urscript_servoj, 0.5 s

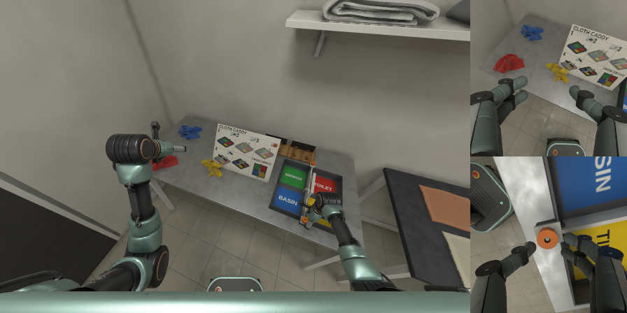R joints 1 19 80 19 -81 31, 413 -373 877, 0 -1 -100, 83 -56 0, 37, tips 0 -27 145, 12 29 147, -12 25 147. L joints 16 0 132 0 -104 90, 544 237 1272, 69 0 -72, 0 -100 0, 59, tips 0 39 146, 12 -38 147, -12 -38 147. Torso joints 941. Base. Head 0 49. Camera 130 -3 1700, 66 0 -75, 0 -100 0
servoj([0.0159, 0.3330, 1.3951, 0.3280, -1.4189, 0.5436]) # right
rq_move(181) # right
set_thumb([0.000, -0.027, 0.145]) # right
set_index([0.012, 0.029, 0.147]) # right
set_middle([-0.012, 0.025, 0.147]) # right
servoj([0.2782, 0.0073, 2.3018, 0.0073, -1.8136, 1.5745]) # left
rq_move(135) # left
set_thumb([0.000, 0.039, 0.146]) # left
set_index([0.012, -0.038, 0.147]) # left
set_middle([-0.012, -0.038, 0.147]) # left
set_torso([0.941])
set_base([0.000, 0.000, 0.0000])
set_head([0.0002, 0.8487])

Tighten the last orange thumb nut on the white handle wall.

servoj([0.0218, 0.3347, 1.3892, 0.3350, -1.4256, -0.4902]) # right
rq_move(187) # right
set_thumb([0.000, -0.026, 0.146]) # right
set_index([0.012, 0.025, 0.146]) # right
set_middle([-0.012, 0.026, 0.147]) # right
servoj([0.2778, 0.0055, 2.3039, 0.0055, -1.8147, 1.5731]) # left
rq_move(134) # left
set_thumb([0.000, 0.038, 0.146]) # left
set_base([0.000, 0.000, 0.0006])
